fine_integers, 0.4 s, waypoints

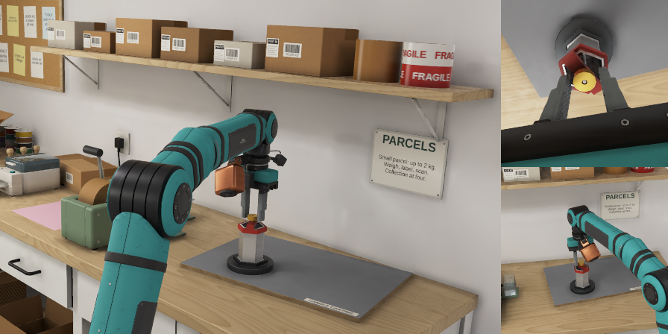R 797 274 1011, 0 -1 -100, 6 -100 1, 37. Camera -398 -683 1471, 76 62 -22, 64 -77 5
79660,27401,101132,31344,988,-22,3704

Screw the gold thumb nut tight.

79657,27381,101127,31307,2010,-71,1504
